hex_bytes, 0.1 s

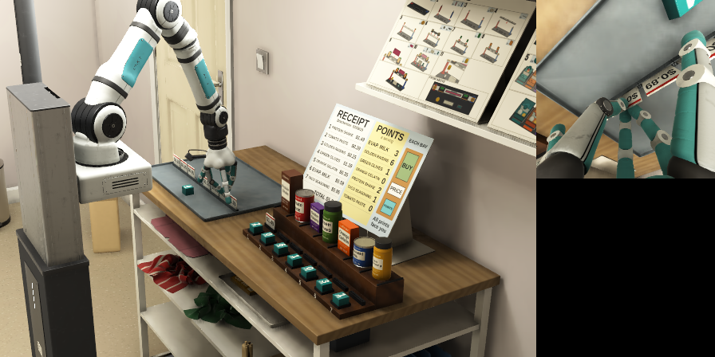R -143 950 2360, 9 99 6, 86 -11 49, 1, tips 0 -7 147, 104 -33 137, 7 7 148, -5 7 149, -104 -34 137. Base. Camera 1003, 0 36 93, 100 0 0

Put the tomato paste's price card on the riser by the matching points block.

7FF809792800800800FFF8008008007E7808816800800800800800800819808815800800800
